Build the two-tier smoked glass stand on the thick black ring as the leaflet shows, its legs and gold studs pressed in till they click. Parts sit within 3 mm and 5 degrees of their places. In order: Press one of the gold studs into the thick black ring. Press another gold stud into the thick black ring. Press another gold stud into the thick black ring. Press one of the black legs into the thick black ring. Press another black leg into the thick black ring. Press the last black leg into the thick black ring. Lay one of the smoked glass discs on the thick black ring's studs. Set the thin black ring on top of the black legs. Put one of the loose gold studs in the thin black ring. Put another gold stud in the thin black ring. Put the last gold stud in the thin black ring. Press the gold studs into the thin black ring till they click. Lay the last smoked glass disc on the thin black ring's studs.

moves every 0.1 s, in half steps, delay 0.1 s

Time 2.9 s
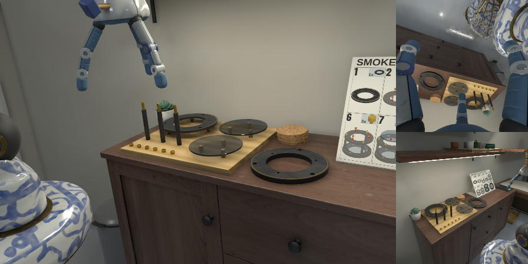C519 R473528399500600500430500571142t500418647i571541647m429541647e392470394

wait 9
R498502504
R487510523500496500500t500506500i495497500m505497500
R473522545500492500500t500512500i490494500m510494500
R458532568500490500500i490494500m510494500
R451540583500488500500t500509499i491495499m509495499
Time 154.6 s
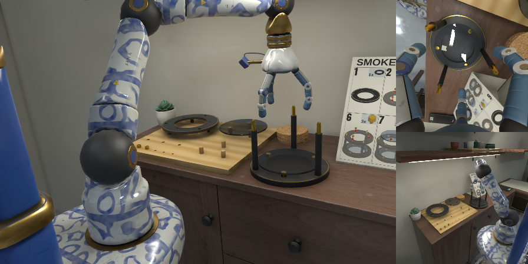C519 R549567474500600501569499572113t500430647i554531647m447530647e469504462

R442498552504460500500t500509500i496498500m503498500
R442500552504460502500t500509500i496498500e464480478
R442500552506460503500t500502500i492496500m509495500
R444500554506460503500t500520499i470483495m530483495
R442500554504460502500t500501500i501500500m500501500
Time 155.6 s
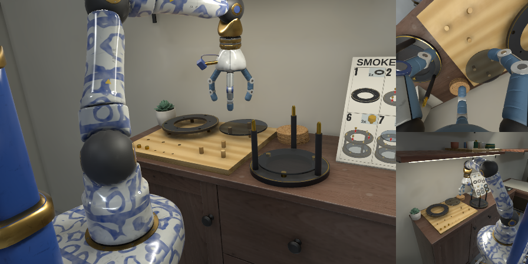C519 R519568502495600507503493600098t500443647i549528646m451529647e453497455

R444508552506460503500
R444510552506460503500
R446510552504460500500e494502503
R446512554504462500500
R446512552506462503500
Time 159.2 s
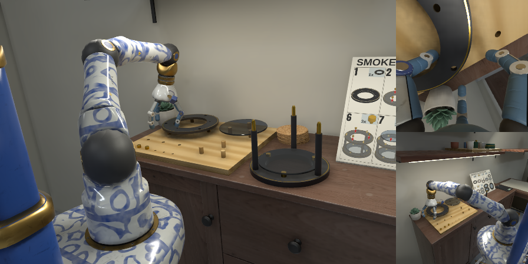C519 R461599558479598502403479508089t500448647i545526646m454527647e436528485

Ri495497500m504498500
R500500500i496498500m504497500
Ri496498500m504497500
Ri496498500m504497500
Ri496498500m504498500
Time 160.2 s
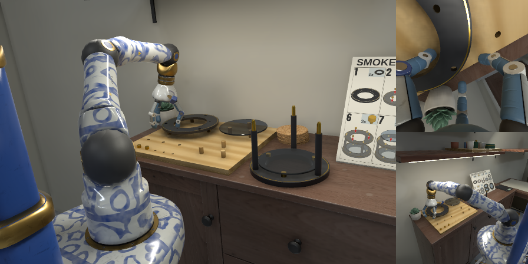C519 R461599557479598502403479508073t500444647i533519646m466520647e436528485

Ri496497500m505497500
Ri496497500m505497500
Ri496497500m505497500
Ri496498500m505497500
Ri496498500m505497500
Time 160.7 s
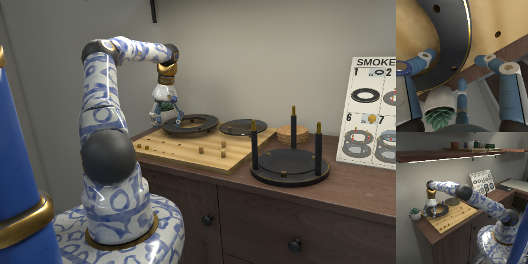C519 R461599557479598502403479508065t500444647i528516646m472516647e436528485

Ri496498500m505497500
Ri496498500m505497500
Ri496498500m505497500
Ri496498500m505497500
Ri496498500m505497500
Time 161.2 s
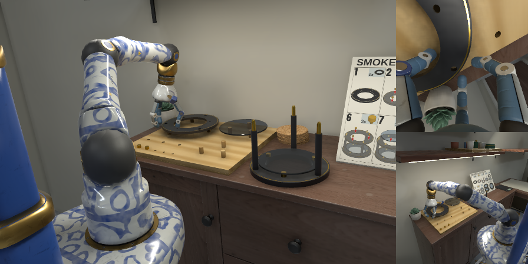C519 R461599557479598502403479508054t500444647i522513646m480512647e436528485

Ri496498500m505497500
Ri496498500m505497500
Ri496498500m505497500
Ri496497500m505497499
Ri496497500m505497499
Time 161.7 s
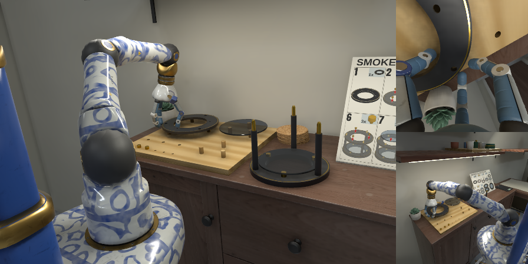C519 R461599557479598502403479508045t500444647i517510646m487508647e436528485

Ri496497500m505497500
Ri496498500m504497500
Ri496498500m504497500
Ri496498500m501499500
Ri496497500
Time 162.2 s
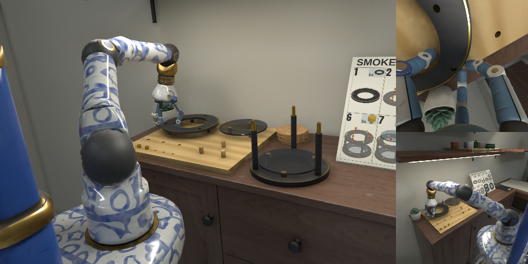C519 R461599558479598502403479508037t500444647i512507647m492505647e436528485

Ri496497500
Ri495497500m500500499
Rt500507500i493496496m509495495
Rt500525497i476486481m526485480
Rt500543488i463478457m540477457
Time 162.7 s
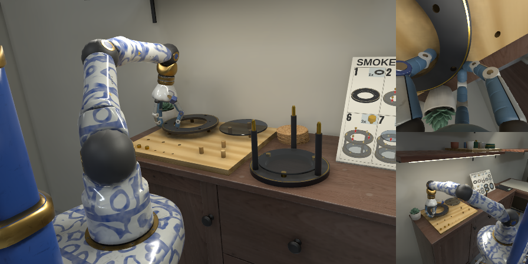C519 R461599557479598502403479508030t500447647i507504647m494504646e436528485

Rt500553478i458476439m544475437
Rt500551479i458476441m543476439
Rt500551478i457475440m544474438
Rm544474438
hold
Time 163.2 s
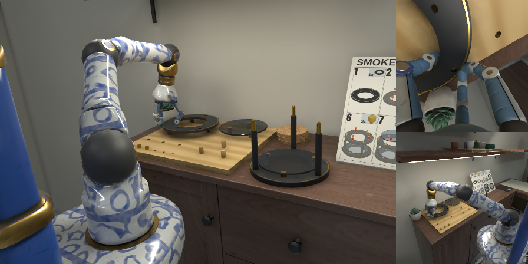C519 R461599558478598502403478508023t500452646i505503645m496503645e437528485

hold
hold
hold
R500494500
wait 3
R500488498500500496500
R500474498501500494500
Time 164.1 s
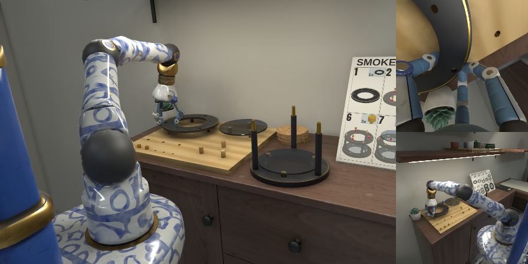C519 R461599558478598502403478508023t500452646i505503645m497503645e437528485

R500460498501500492500
R500450500499500492500
R500442500
R502444500
R500464500
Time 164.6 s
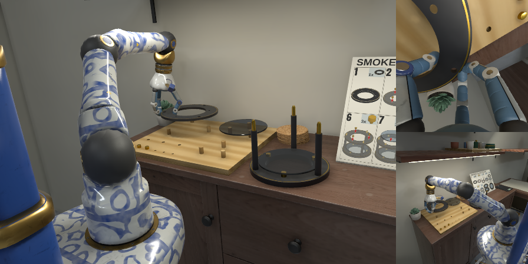C519 R461587557481598502402481509023t500452646i505503645m497503645e437525483

R500486500
hold
hold
hold
hold
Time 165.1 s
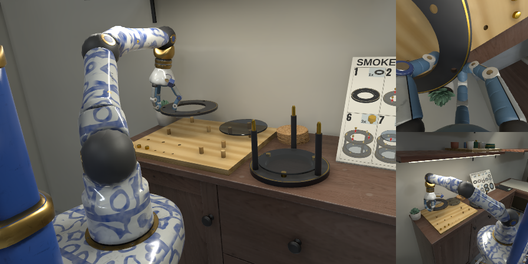C519 R461585557481598502402481509023t500452646i505503645m497503645e438525483

R500500500
hold
hold
R500496498501500494500
hold
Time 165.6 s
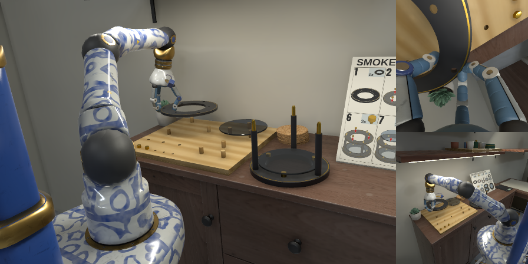C519 R461585558481598502402481509023t500452646i505503645m497503645e438525483

R502496498500502496500
R513494493500514498500
R528488485500530498500
R545484477498538496500
R558482470499538494500
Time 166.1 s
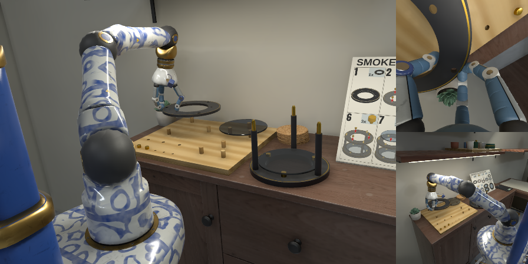C519 R467584555482598506405482526023t500452646i505503645m497503645e437522481

R570480465499538494500
R577476462498538496500
R579476460498538496500
R579476460498538496500
R579476460498538496500
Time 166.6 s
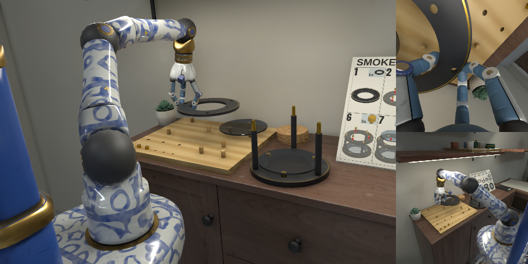C519 R484579547486598511417483554023t500452646i505503645m497503645e440518478

R579476460498538496500
R579476460496538496500
R579478460496538496500
R579478460498538496500
R579476460498538496500
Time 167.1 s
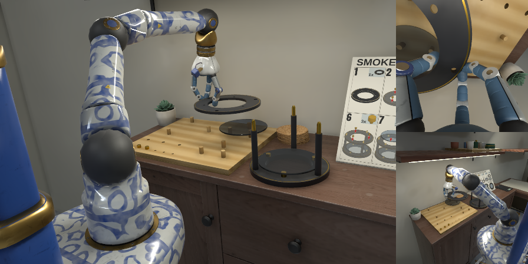C519 R507574535492599515444483581023t500452646i505503645m497503645e448515477

R579476458496538498500
R577478458496538498500
R575480454496538498500
R574482450498538498500
R570486445498538498500
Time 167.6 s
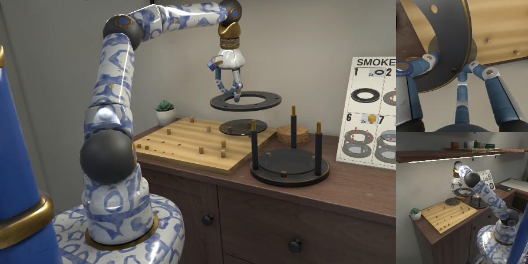C519 R528569524498599517475483595023t500452646i505503645m497503645e457515476

R569488441496538498500
R565490439496538498500
R563492437496538498500
R558494432496538498500
R556498430496540498500
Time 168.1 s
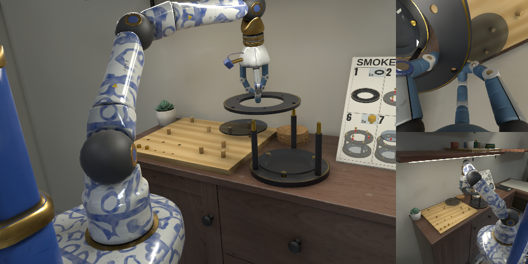C519 R545567508504599516509483598023t500452646i505503645m497503645e464514475

R554498429496540498500
R554498427496536500500
R554498427496524500500
R552500429
R545498439496504500500e547508491
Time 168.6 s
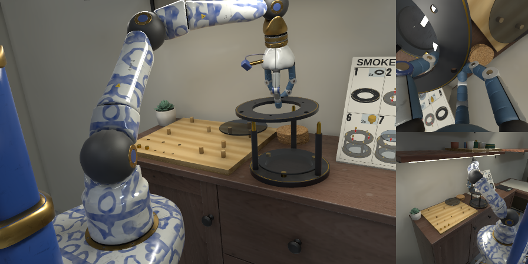C519 R558567491509599515533483593023t500452646i505503645m497503645e471514473

R538498448
R526498463
R519496472
R510496485
R502498496496500502500
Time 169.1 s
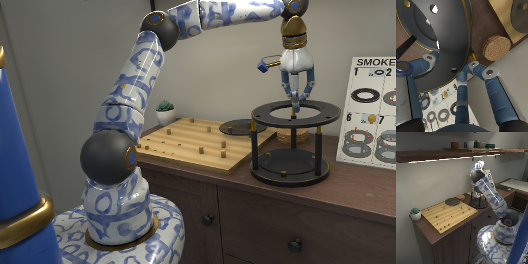C519 R567568480510599514534483593023t500452646i505503645m497503645e480515470

hold
R500496500496500504500
hold
hold
R494500513
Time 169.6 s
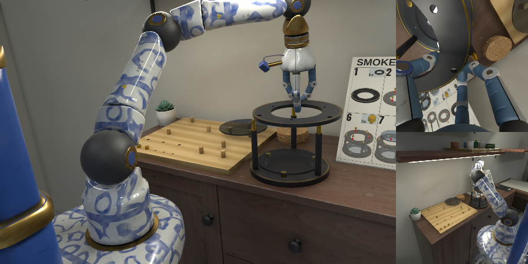C519 R567568480508599513534485593023t500452646i505503645m497503645e481515470

R493502527
R492502539498500502500
R491502541
R492502535
R493502527498500502500
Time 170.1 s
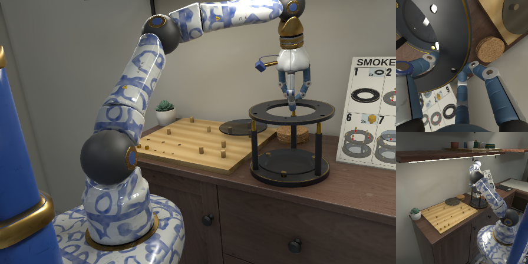C519 R565569488508599514534485593023t500452646i505503645m497503645e480517472

R496504514
R500508504
R500512500
R498512498
R498514498
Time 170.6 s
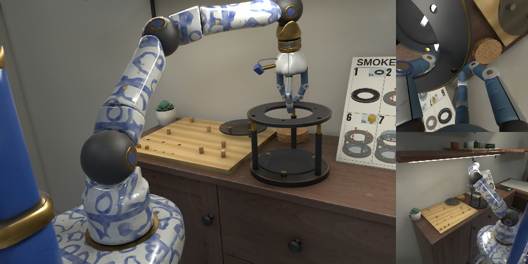C519 R565572491508599514535484593023t500452646i505503645m497503645e479518474

R498514498
R500508500
hold
hold
hold
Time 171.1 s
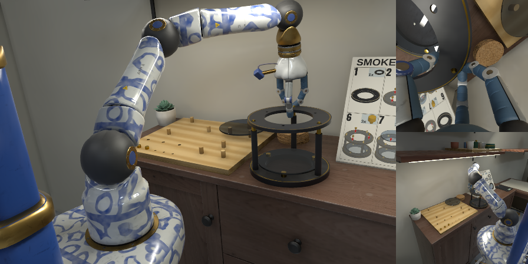C519 R565574491508599514534484593023t500452646i505503645m497503645e479519474

hold
hold
R498496498
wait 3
R500508500
R500516500
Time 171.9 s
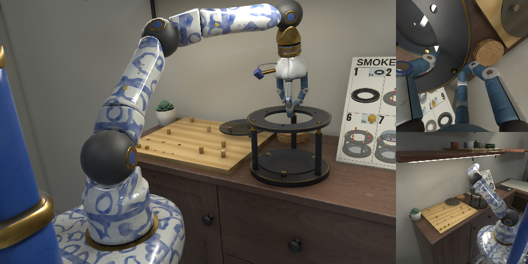C519 R564574491508599514535484593023t500452646i505503645m497503645e479519475

R500518500
R500512498
R498506498
R498504500
hold
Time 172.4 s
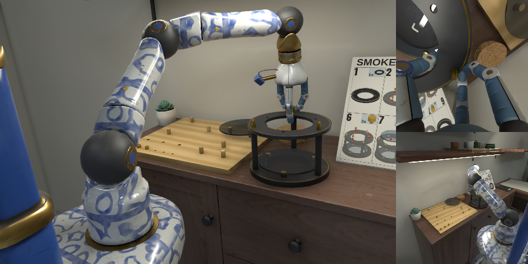C519 R565579491508599514535484593023t500452646i505503645m497503645e479520476

hold
R500500500500500500500t500543484i459476449m542475446
Rt500536491i465480466m536478465
Rt500514501i493495496m508495495
Rt500488506i534519508m462520509
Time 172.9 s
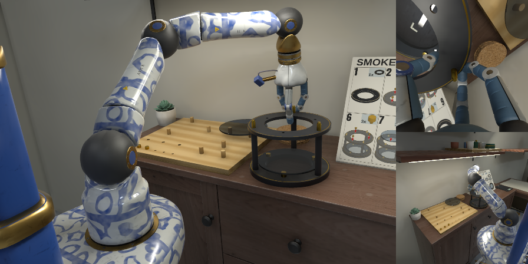C519 R564579491508599515534483592023t500452646i505504645m497503645e478520475

Rt500469501i560534503m441532504
Ri561534500m438534500
hold
Rt500491498i519511494m479512493
hold
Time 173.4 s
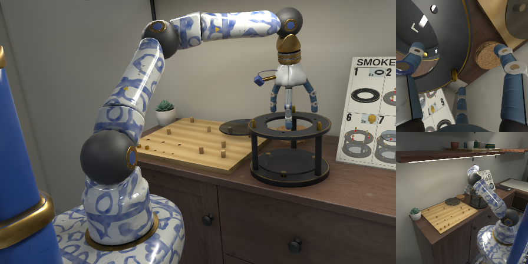C519 R564579491508599514535484593132t500423648i563537650m438536650e479520476

Rt500497499
Rt500497499
hold
R500492500494500503500t500499500
R502484498487500509500t500501500e523520507
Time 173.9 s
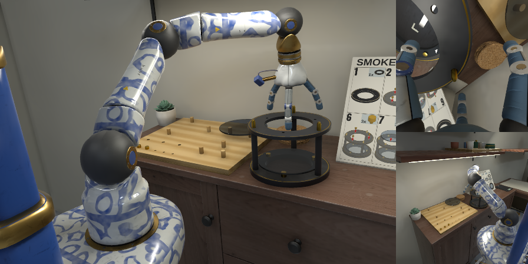C519 R564579491507599514535485593142t500416646i570541647m430541647e479521476

R504476498483500510500e535568534
R500480504t500501500e528576539
R497494508496498502500e512544521
hold
R500498498
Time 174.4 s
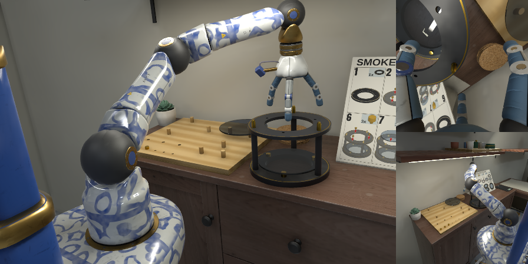C519 R564575491502600504535495594142t500418646i571541647m429541647e484532481

hold
hold
R498488500
R494474501
R488458503
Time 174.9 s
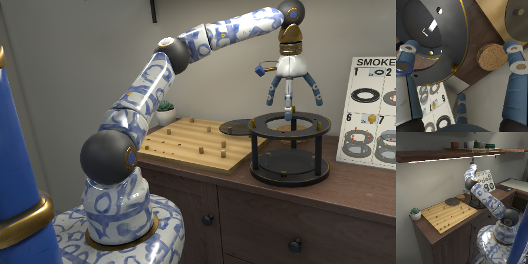C519 R564574491502600504535495594142t500418646i571541647m429541647e484531481

R481452506t500502500i499499500m502499500e491470487
R477464506t500508500i494496500m507496500e483472490
R471484505t500513500i490494500m511494500
R459496504498496502500t500512500i491495500m510494500
R446498500498490502500t500509500i491495499m510494500
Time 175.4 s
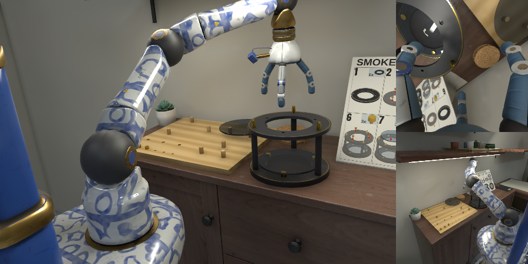C519 R559565492503600504535495594133t500425647i565537647m436537647e480526479

R434500497498480500500t500506500i491495499m510494500
R426500494500470500500t500504500i491495500m510494500
R422500491498462500500t500505500i490494500m510494500
R423500490498460500500t500506500i489494500m510494500e422482497
R421502489496462500500t500508500i490494500m510494500
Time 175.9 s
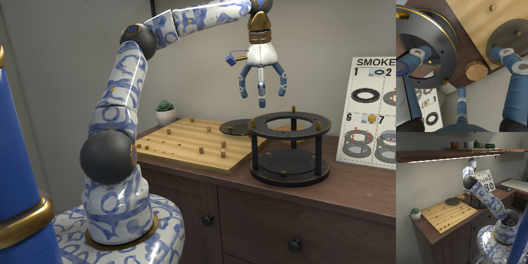C519 R540565491502600504511495599101t500437647i550529647m452527647e457520480

R423502490496462502500t500509500i490494499m510494497
R422502491498462502500t500509500i490494495m510494493
R424506494498460502500t500509500i490494492m510494490e426486480
R424510500498460500500t500508500i489494488m511494489e428494480
R425514506496462500500t500510496i490494490m510494492e430498478
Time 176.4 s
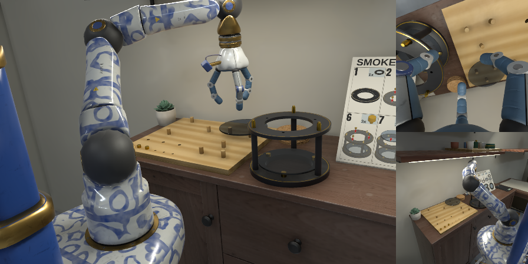C519 R519566489501600504476497597068t500450647i534519641m468518639e437516476

R426518514498462500500t500512491i490494493m510495495e434498477
R429522520498462502500t500512489i491495497m508495498e440500479
R431524525498462502500t500512489i495497499m505497499e446504480
R435528527498462500500t500510494i496498500m505497500e448506478
R436530529498462500500t500508497i496498500e452506479
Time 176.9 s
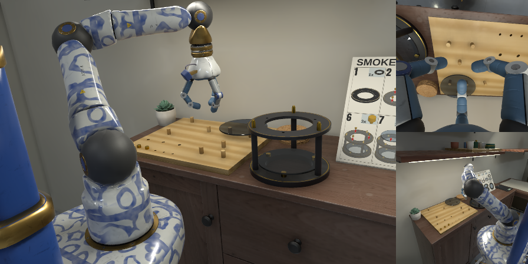C519 R502571493501600502447498585039t500466636i521512632m479512633e423516471

R436530531498462500500t500506499e456506479
R436530531498462500500t500505500e460506480
R436530531500462502500t500505500e462506478
R436530531500462502500t500503499i499499499m502499499e466506478
R436530531498462500500t500506497i494496496m507496496e466508478
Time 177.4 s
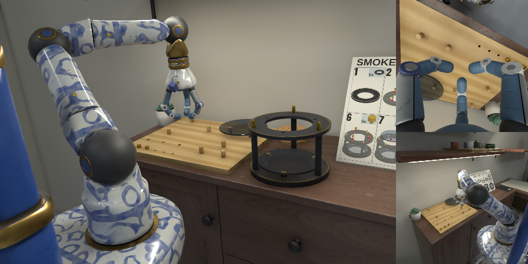C519 R484580502500600501419499558026t500477633i518510632m483510633e410518464

R436530531498462500500t500500499i499500500m501500500e468508480
R436530531500462500500t500504498i495497497m505498497e472508481
R436530531500466500500t500500502i503502503m496502502e472508483
R438530531500474500500i503501502e473512485
R438532531500484500500t500499502m496502502e473518489
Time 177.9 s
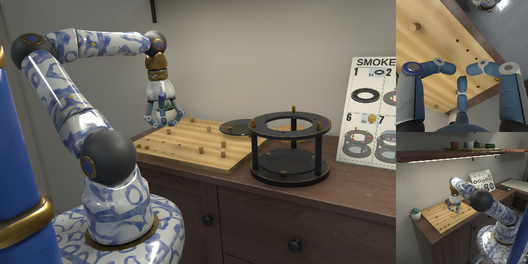C519 R468588509501600500405501531018t500481631i514508630m487508631e403520460

R440536530e473524493
R449538523e476524497
R462540518e482522500
R477536512e488518503
R489530507e493514505
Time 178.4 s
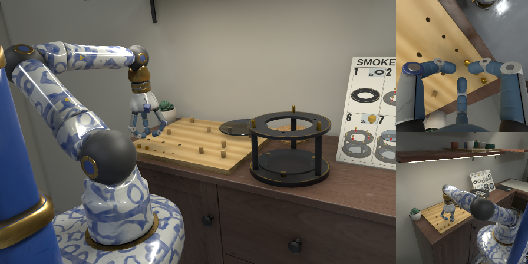C519 R453599516501600499403501524024t500480633i517510633m483510632e396527459

R496518502
hold
hold
hold
R498508500
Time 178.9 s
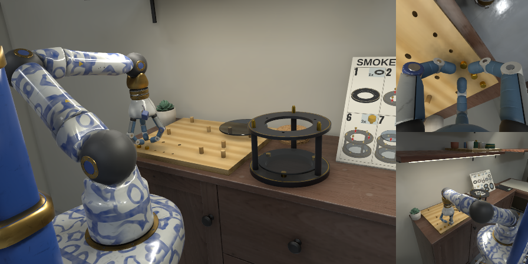C519 R452602517501600500403501524024t500480633i517510633m483510632e396528459

R496516500
R496520500
R500516500i499500500
R502514500
R500512500t500504500i497499500m502499500
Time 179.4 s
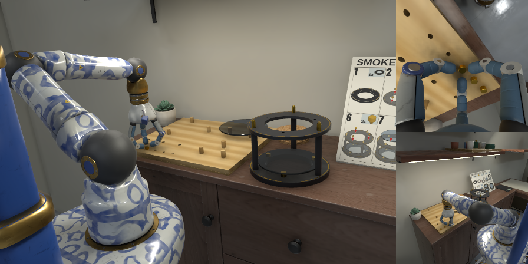C519 R452606517501600500403501524024t500480633i517510633m483510632e395529460

R500508500t500506500i496498500m504498500
R500504500i496498500
R500502500t500505500i496497500m504498500
Rt500504500i496497500m504498500
Rt500504500i496497500m504498500
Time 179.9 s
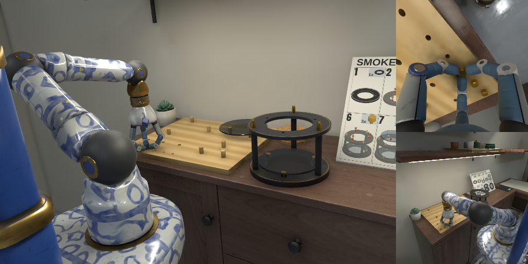C519 R452607517501600500403501524013t500487633i513507633m487508633e395530460

Rt500500499i499500499m501500499
Rt500510491i485492487m514492488
Rt500520481i474485471m526485472
Rt500526475i469482459m531482460
Ri469482460
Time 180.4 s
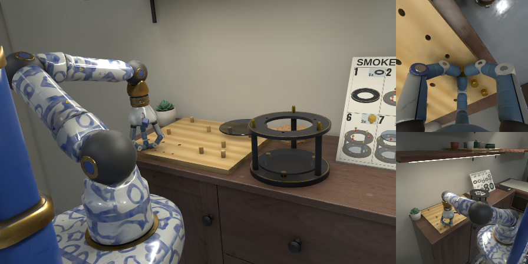C519 R452607517501600500403501524009t500489631i511506632m489507631e395530460

R500492500m531482461
R500480500
R502464500e503488494
R504448498e505484490
R511428493e511474487
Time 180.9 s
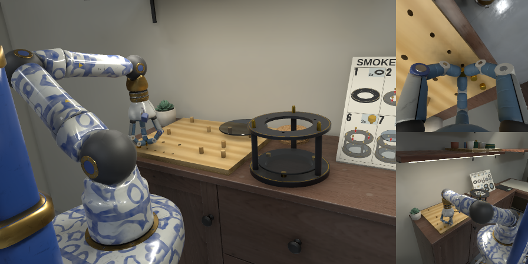C519 R452600517501600500403501524008t500489632i511507632m489507632e396527459

R522408486e520462484
R532398481500500502500e526456485
R539396478e532456487
R539406478e531460489
R532424481e527470493
